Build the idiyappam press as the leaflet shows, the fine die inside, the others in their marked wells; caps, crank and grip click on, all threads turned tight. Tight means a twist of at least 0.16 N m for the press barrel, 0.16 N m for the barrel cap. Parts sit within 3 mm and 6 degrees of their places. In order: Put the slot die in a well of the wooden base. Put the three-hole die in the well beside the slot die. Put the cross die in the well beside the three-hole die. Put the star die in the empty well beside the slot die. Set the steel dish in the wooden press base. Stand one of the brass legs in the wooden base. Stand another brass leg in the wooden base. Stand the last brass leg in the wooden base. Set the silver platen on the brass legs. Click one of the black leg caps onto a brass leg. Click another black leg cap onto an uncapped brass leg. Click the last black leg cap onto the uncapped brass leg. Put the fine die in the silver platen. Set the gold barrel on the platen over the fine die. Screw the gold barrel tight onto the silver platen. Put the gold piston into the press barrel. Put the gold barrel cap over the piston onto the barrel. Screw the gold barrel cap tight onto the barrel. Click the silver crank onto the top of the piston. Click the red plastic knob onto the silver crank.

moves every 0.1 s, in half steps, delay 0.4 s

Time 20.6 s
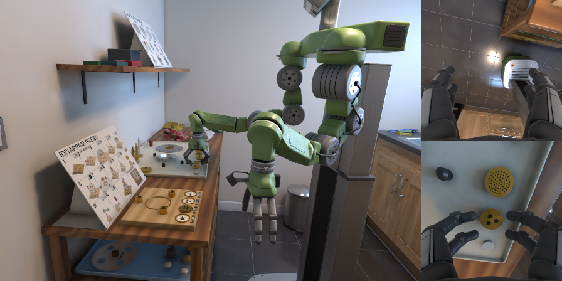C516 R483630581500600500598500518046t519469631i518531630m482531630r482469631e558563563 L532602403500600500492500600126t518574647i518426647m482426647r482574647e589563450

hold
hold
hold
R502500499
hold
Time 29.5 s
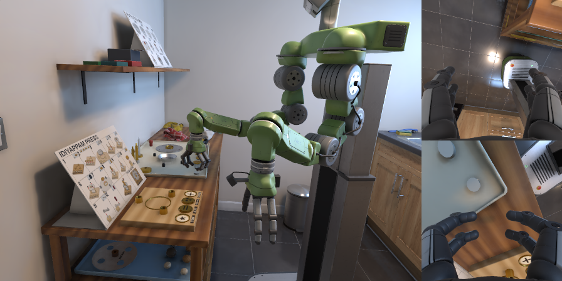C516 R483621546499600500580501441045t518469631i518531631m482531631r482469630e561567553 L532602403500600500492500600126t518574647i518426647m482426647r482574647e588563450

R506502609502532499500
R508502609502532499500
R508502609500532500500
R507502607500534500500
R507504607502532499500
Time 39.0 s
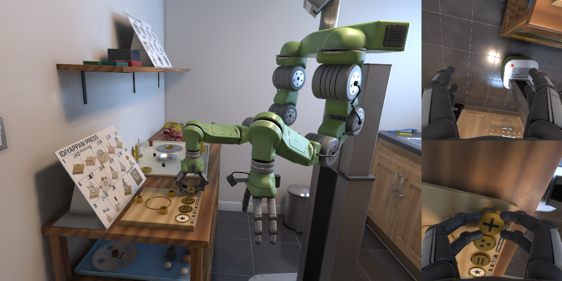C516 R482627495498600500599502516028t518476629i518521630m482522630r482476630e550566533 L532602403500600500492500600126t518574647i518426647m482426647r482574647e589563450

hold
Rt500502499i500496498m500496499r500505498
R501498502t500500501i500500501m500499500r500501500
R501496502t500499500i500501500m500501500r500499500
R502492506t500498500i500502500m500502500r500498500
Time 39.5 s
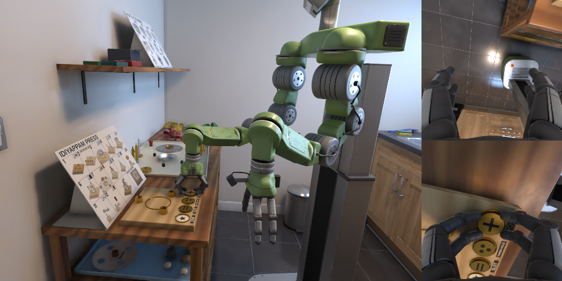C516 R482629495498600500599502516028t518476629i518521630m482522630r482476630e550567533 L532602403500600500492500600126t518574647i518426647m482426647r482574647e589563450

R503480516500506500500t500497500i500503500m500503500r500497500
R503470530500514500500t500494501i500508500m500507500r500494500
R502470560500524500500i500508500m500507500
R503478589500534500500t500496501r500496500
R504486604500538500500i500504500
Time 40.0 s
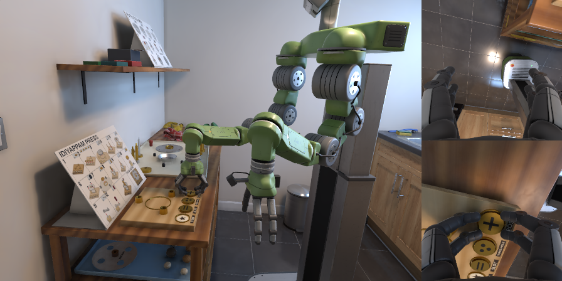C516 R482628495498600500599502516031t518475629i518522630m482523630r482475631e550567533 L532602403500600500492500600126t518574647i518426647m482426647r482574647e588563450

R504492610502540499500
R504494610501540497500
R504496610499540498500
R504498610500540500500
R504498610502540499500
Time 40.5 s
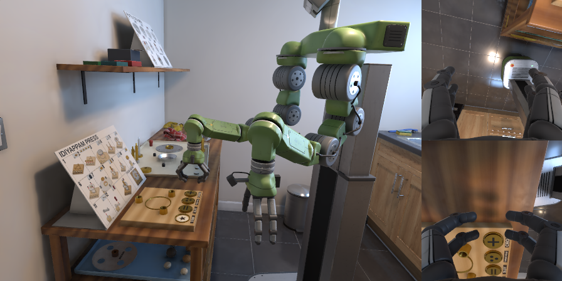C516 R482623515498600500599502489045t518469630i518530630m482530630r482470631e555568541 L532602403500600500492500600126t518574647i518426647m482426647r482574647e588563450

R504498610502538499500
R504500610502538499500
R503500608502540499500
R503500608502540499500
R503498608500540500500
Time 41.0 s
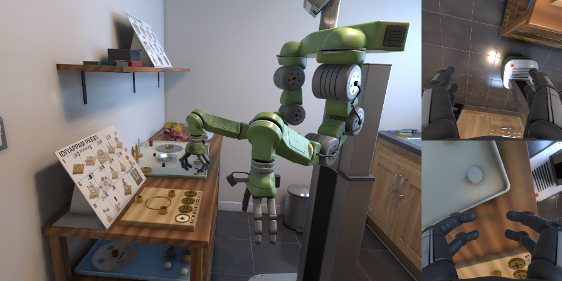C516 R483622543499600501589501455046t518469630i518531630m482530630r482470631e559570551 L532602403500600500492500600126t518574647i518426647m482426647r482574647e588563450

R503498608500540500500
R503498608502538499500
R504500610502538499500e484490535
R503500608500540500500e481488538
R503500608500540500500
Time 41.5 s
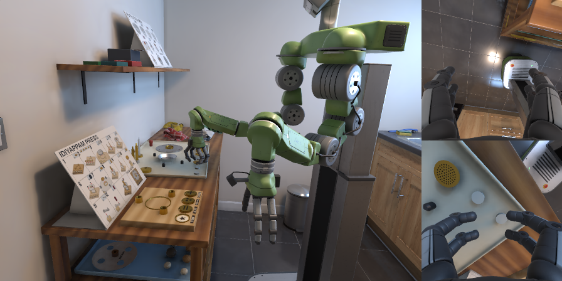C516 R483622572499600500567501426046t518469630i518531630m482530630r482470631e559571559 L532602403500600500492500600126t518574647i518426647m482426647r482574647e588563450

R503500608502538499500
R503498608503538501500
R503500608503540501500
R505500608501540502500
R504500604500538500500
